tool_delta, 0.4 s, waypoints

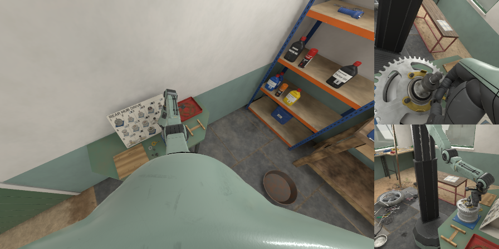R -137 849 503, 4 100 8, -46 9 -88, 0, tips 22 41 128, 25 69 130, 8 52 88, -13 48 78. Base. Head -3 58. Camera 992, 0 85 53, 100 0 0

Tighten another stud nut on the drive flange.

R501497500500507577499t501509496i501492496m500500493r500500494 B500500501
